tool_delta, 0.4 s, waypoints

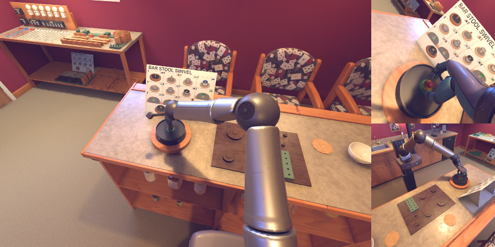R -83 670 620, 0 100 2, -20 -2 98, 43, tips 15 16 124, 24 74 125, 6 75 125, -10 42 59, -22 40 54. Base. Camera 773, 0 73 68, 100 0 0

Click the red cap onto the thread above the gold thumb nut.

R500499493500500500502t500501500i500502500m500502500r500500505l500499504 B500500500
